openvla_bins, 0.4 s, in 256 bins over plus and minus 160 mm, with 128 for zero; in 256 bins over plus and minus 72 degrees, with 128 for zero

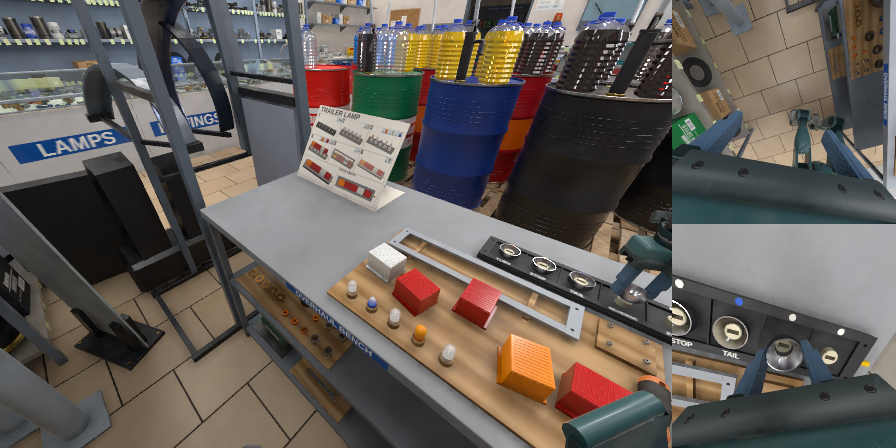R 623 138 550, 0 82 57, 97 13 -20, 46. L -449 7 212, 1 82 58, 96 -17 22, 110. Base. Head -16 35. Camera 483, 0 -82 -57

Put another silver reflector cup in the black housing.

128 133 132 128 128 128 85 128 128 128 128 128 128 255 128 128 128 128 128
